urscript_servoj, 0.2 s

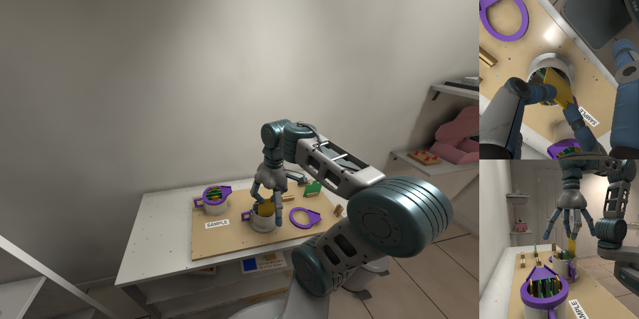R joints 40 -55 -19 116 -2 83 -74, 415 -46 1046, 0 0 -100, 0 100 0, 20, tips 0 -18 156, 97 0 156, 0 21 157, -98 0 156. Torso joints 534. Camera 26 144 1523, 79 -17 -58, -21 -98 0
servoj([0.7059, -0.9537, -0.3316, 2.0184, -0.0345, 1.4551, -1.2896])
rq_move(223)
set_thumb([0.000, -0.018, 0.156])
set_index([0.097, 0.000, 0.156])
set_middle([0.000, 0.021, 0.157])
set_ring([-0.098, 0.000, 0.156])
set_torso([0.534])

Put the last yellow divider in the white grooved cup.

servoj([0.7161, -0.9675, -0.3288, 2.1163, -0.0175, 1.3534, -1.3025])
rq_move(247)
set_thumb([0.000, -0.004, 0.150])
set_middle([0.000, 0.000, 0.145])
set_ring([-0.097, 0.000, 0.156])
